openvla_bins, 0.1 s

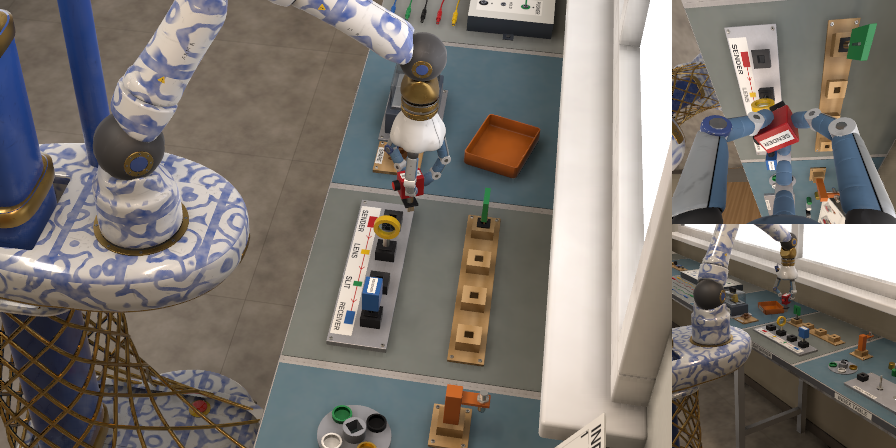R 133 -72 1886, 0 73 68, 72 47 -51, 24, tips 0 -22 144, 14 9 143, -18 10 144. Base. Camera 1404, 0 -73 -68

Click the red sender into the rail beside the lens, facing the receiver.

125 124 132 127 118 118 16 128 128 128 128 128 128 128 128 128 128 128 128
